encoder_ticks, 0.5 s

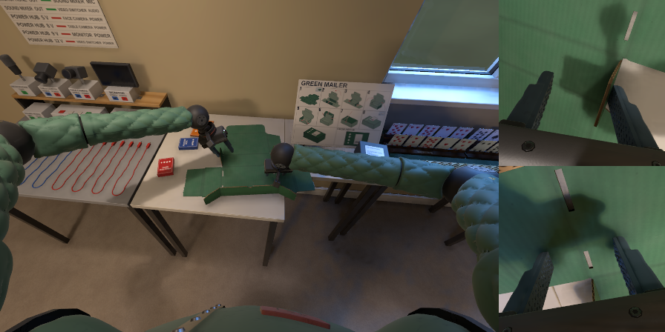R joints 55 41 -85 110 39 -74 72, 708 -116 17, 35 1 -94, -4 100 0, 62. L joints 72 42 -95 96 88 -55 53, 780 107 78, 2 -40 -91, -4 91 -41, 57. Torso joints 760. Base. Head 0 50. Camera 138 0 754, 64 0 -77, 0 -100 0
2678,2513,1078,3295,2491,1200,2867,62,2866,2522,969,3140,3053,1427,2654,57,760,0,0,2048,2047,2616

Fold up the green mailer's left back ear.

2672,2509,1074,3284,2493,1208,2865,61,2858,2476,959,3117,3034,1441,2682,45,759,0,0,2048,2046,2616
